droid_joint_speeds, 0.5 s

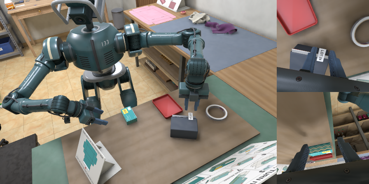R joints 67 38 -66 106 102 -72 -41, 410 -18 52, -15 65 -75, -98 -22 0, 66. L joints 104 57 -97 82 97 -96 4, 508 373 103, 0 0 -100, 36 93 0, 28. Torso joints 256. Base. Camera 1005 97 693, -74 9 -66, 20 98 -9

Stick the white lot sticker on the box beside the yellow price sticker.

[0.00, 0.00, 0.00, 0.00, 0.00, 0.00, 0.00, 0.40, -0.07, 0.01, -0.01, 0.03, -0.03, 0.08, 0.01, 0.75, 0.000, 0.000, 0.000, 0.000]
